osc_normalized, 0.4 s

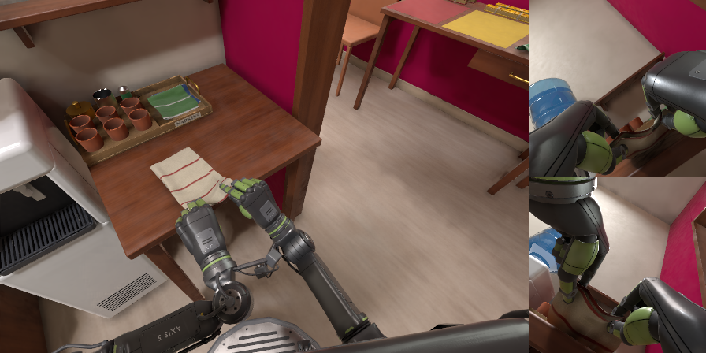R 452 33 45, 73 67 -13, 7 12 99, 0, tips 16 39 125, 20 52 126, 6 45 63, -10 43 56, -22 41 51. L 406 99 45, 80 33 -51, -47 -18 -86, 0, tips 16 -40 123, 17 -54 124, 7 -45 63, -11 -43 56, -22 -42 51. Base. Head -8 52. Camera 94 -10 536, 61 -9 -79, -14 -99 0

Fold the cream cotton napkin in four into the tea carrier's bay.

[0.095, 0.043, 0.234, -0.066, 0.168, 0.153, 1.00, 0.000, 0.000, 0.000, 0.000, 0.000, 0.000, 0.000, 0.000, 0.000, 0.000, 0.000, 0.000, 0.000, 0.000, 0.000, 0.098, 0.056, 0.235, -0.070, 0.131, 0.000, 1.00, 0.000, 0.000, 0.000, 0.000, 0.000, 0.000, 0.000, 0.000, 0.000, 0.000, 0.000, 0.000, 0.000, 0.000, 0.000, 0.000, 0.000, 0.000, 0.000, 0.000]
